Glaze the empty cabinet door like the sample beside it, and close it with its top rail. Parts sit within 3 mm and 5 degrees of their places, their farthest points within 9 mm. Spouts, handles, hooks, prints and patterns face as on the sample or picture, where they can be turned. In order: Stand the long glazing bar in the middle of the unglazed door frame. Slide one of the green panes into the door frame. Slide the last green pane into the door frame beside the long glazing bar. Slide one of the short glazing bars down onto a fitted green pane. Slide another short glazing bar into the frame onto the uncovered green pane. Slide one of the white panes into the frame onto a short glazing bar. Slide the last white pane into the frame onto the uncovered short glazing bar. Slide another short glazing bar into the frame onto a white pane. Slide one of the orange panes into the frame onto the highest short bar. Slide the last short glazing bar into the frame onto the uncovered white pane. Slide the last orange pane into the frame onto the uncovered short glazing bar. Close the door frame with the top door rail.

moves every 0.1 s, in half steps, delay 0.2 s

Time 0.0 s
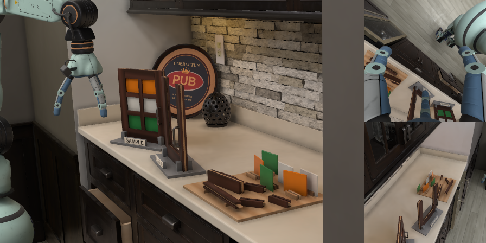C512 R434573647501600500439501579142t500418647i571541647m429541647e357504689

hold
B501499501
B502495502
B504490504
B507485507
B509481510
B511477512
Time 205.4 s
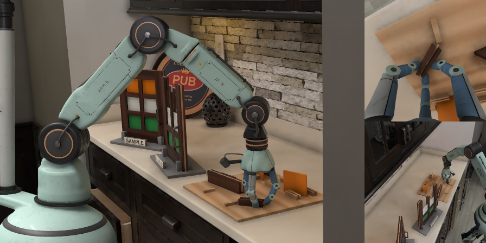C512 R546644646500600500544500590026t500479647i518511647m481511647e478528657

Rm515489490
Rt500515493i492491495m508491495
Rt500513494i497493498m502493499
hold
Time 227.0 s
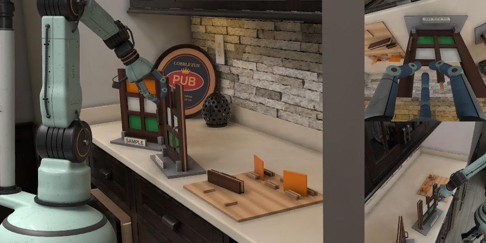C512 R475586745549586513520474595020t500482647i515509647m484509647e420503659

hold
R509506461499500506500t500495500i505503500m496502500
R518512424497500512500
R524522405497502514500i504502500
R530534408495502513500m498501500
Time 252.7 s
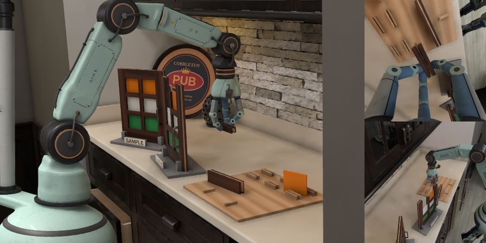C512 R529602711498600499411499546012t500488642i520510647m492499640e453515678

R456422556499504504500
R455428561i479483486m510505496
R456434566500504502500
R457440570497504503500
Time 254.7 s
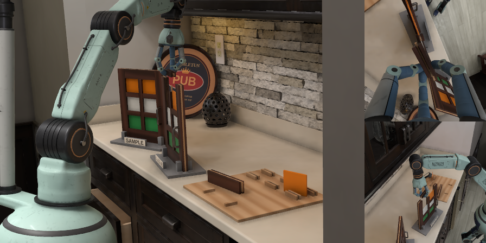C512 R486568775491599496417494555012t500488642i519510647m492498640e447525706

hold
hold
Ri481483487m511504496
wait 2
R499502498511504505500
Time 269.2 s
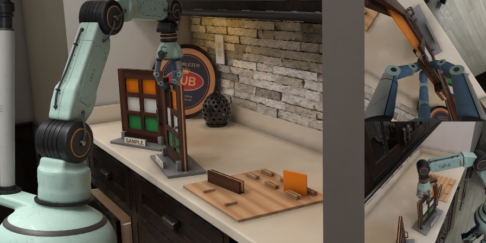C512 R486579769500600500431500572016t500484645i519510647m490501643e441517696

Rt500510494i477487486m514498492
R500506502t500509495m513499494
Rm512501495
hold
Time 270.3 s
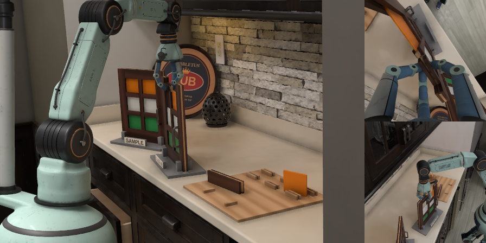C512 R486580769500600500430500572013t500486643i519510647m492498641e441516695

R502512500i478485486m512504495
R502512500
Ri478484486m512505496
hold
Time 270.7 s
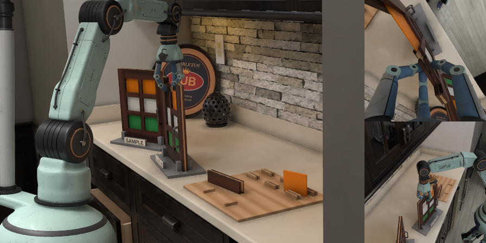C512 R487581769500600500429500570013t500486643i519511646m492498641e441516695

hold
Rm513506496
hold
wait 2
R501502502500498500500t500507497i478483486m513507496
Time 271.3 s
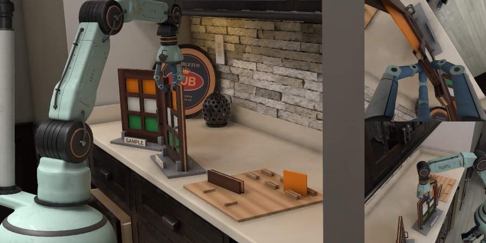C512 R487582769500600500429500570013t500486643i519511646m492498641e441517696

R501500502500496500500
R501502502500496500500
R502504500
R502508500i477483485m513509496
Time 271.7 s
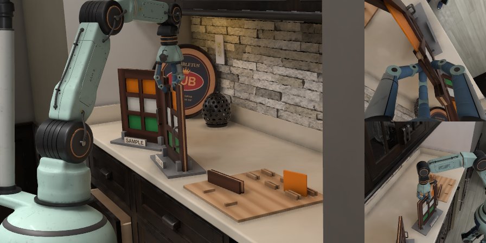C512 R487582769500600500428500569013t500487643i519511646m493498641e441517696

R502510500
hold
hold
hold
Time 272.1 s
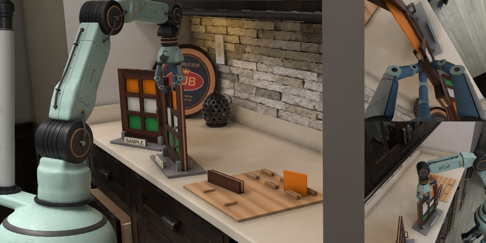C512 R487583769500600500427500569013t500487643i519511646m493498641e441517696

hold
Rt501506497i477482485m513510497
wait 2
Rt500503498i488490493m506503498
Rt500501500i499500500m500500499
Rt500498500i501501500m498501500
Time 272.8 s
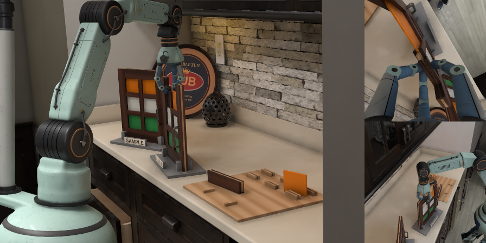C512 R487583769500600500427500569013t500486643i519510646m492499642e441517696

R500502500t500496500i503502500m496502500
Rt500490501i506503499m488509502
Rt500487502i506504499m486512503
Rt500491502i502502500m489511504
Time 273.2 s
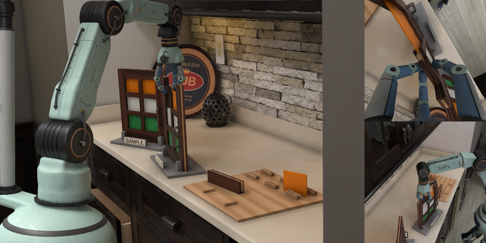C512 R487583769500600500427500569019t500483644i522512647m490500642e441517696

Ri499500500m493507503
Rt500499501m497504502
hold
R500490500m499502501
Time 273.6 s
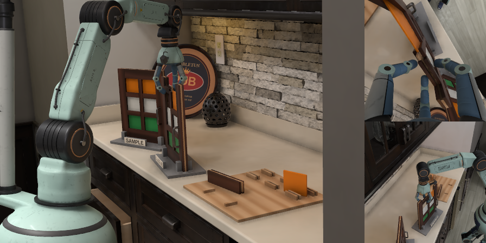C512 R487583769500600500427500569039t500473646i525515646m477512646e441517696

R500470500
R500464500502504499500t500511500i491495500m509495500
R498472500505512495500i490495500
R498484501509522490500t500505500i496497500m501499499
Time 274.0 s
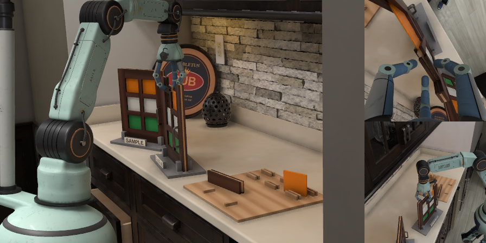C512 R487579769500600500427500569039t500473646i524514646m476514647e441517696

R498494501511528488500t500505498i492495497m509495497
R496498501513532487500t500502500i497498500m503499500
R496500499513532487500t500506498i492496497m508495497
R496498499513532487500t500513494i485491491m515492491
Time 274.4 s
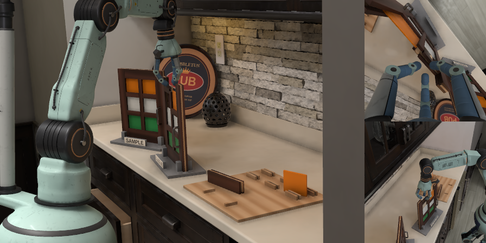C512 R487576770508599507440499580018t500483646i515508645m485509645e438514692

R498498501513532487500t500502499i497498499m503498499
R496498501513532487500t500504498i494497497m506496497
R496500501513532489500t500493504i508505505m492505505
R496500501513532489500
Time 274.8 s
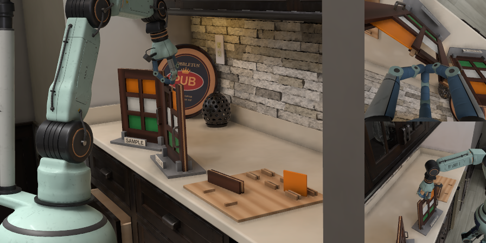C512 R487576770520597513462495592002t500490643i507504642m493504642e433510686

R498500501513532487500t500494503
R498498501513532487500
R496500501513532487500
R496500501513534487500
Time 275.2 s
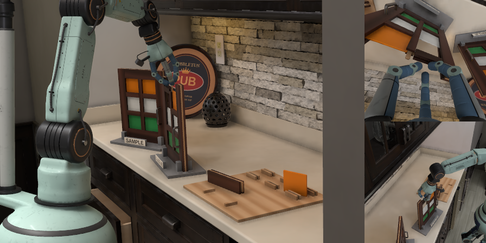C512 R486576770533593516484488598016t500484646i514508646m486508646e430508682

R498498501513534487500
R498500501511532486500
R498500501511532486500
R498500501511526490500
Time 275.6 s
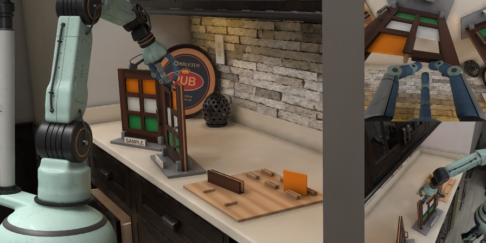C512 R486575771546588516507479598017t500483646i514508646m486508646e428508680

R498500501
hold
R500500500500500500500
hold
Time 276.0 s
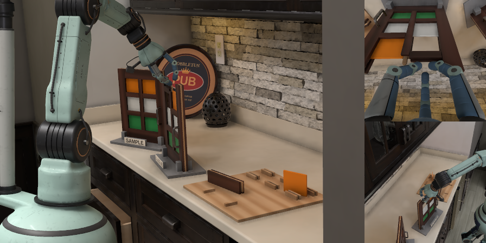C512 R486575771553584513519473594017t500483646i515508646m486508646e427508681

hold
Ri500501500
hold
hold
R502506500
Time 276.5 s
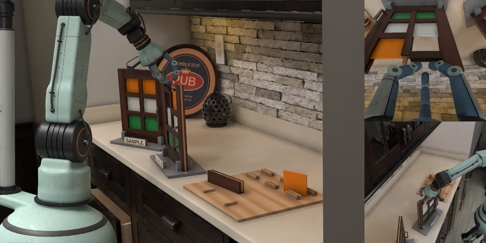C512 R486575771553584513519473594017t500483646i515508646m486508646e427508681

R504512501
R504518501
R501522502i500501501
R500526502
R500526502
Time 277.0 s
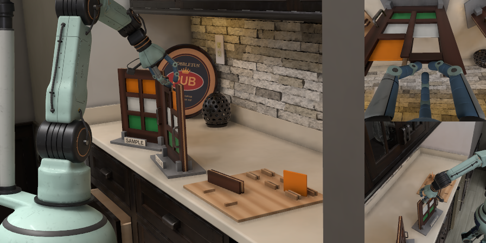C512 R486577771553584514519473594016t500484646i514508646m486508646e427508681

R502520500i502502502
Rt500499501
R502506500i503502502
hold
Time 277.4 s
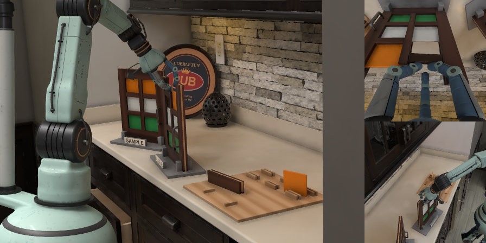C512 R486581771553584514519473594015t500484646i512507646m486508646e427508682

Rt500498501i504502502
hold
R502510500i505503503
R502536500500498500500t500497501
R502560500i505503503
R500560500
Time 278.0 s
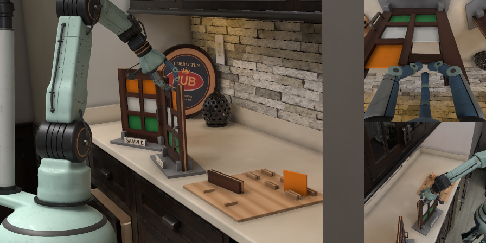C512 R486581771553584514519473594015t500485646i513508646m486508646e427508682

R500546502i505503502
R500536500t500496501i506503502
R500528500t500496501
R500518500i507503503
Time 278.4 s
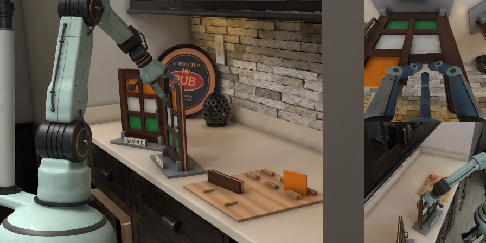C512 R486591771553584514518472594015t500485646i513508646m486508646e428509685

R500510502t500495502
R501502502
R501496502
R501496502t500495502
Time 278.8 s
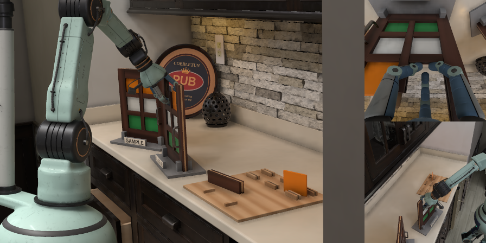C512 R486594771553584514518472594016t500485646i513509646m486508646e428509685

hold
Rt500501500
Rt500502499
R500496500t500503499
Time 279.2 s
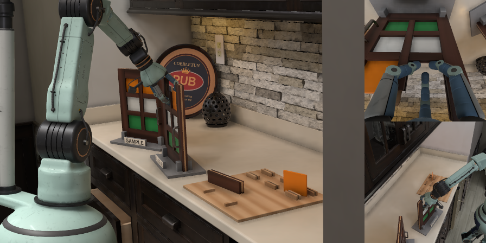C512 R486593771553584514518473594020t500480648i516508647m486508646e428509685

R496480499i503503501
R488466497
R465470492i499501500
R444482485i497498499
